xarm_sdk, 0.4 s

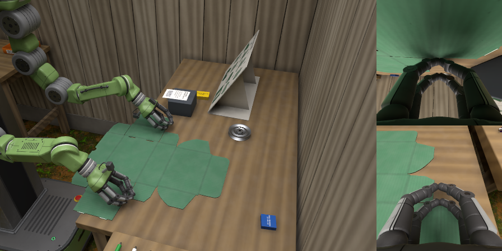R 632 -221 806, 75 -1 -67, -2 -100 0, 0, tips 18 -8 146, 18 5 146, -18 7 145, -18 -6 145. L 658 194 806, 75 -2 -66, 2 100 0, 0, tips 18 4 145, 18 -5 145, -18 -4 145, -18 5 145. Base. Camera 973 -842 1640, -17 77 -61, 98 21 0
right.set_servo_cartesian([631.9, -220.5, 806.3, -179.7, -48.3, -1.3])
right.set_gripper_position(0)
right.move_thumb(18.4, -8.3, 145.9)
right.move_index(18.4, 4.7, 146.1)
right.move_middle(-18.4, 6.9, 145.5)
right.move_ring(-18.4, -6.0, 145.2)
left.set_servo_cartesian([657.8, 194.0, 805.9, -179.6, 48.7, 179.2])
left.set_gripper_position(0)
left.move_thumb(18.0, 4.0, 144.8)
left.move_index(18.4, -5.0, 145.0)
left.move_middle(-18.4, -4.4, 145.4)
left.move_ring(-18.4, 4.6, 145.3)
base.move(0.0, 0.0, 0.0)

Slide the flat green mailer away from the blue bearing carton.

right.set_servo_cartesian([630.1, -223.7, 831.7, -169.4, -42.6, -5.5])
right.set_gripper_position(374)
right.move_thumb(18.4, -36.7, 146.7)
right.move_index(18.4, 36.6, 146.5)
right.move_middle(-18.4, 38.8, 146.5)
right.move_ring(-18.4, -38.6, 146.3)
left.set_servo_cartesian([633.6, 204.2, 831.1, -169.8, 42.1, 183.6])
left.set_gripper_position(189)
left.move_thumb(18.3, 24.6, 146.5)
left.move_index(18.4, -24.0, 146.4)
left.move_middle(-18.4, -23.9, 146.9)
left.move_ring(-18.4, 24.0, 146.8)
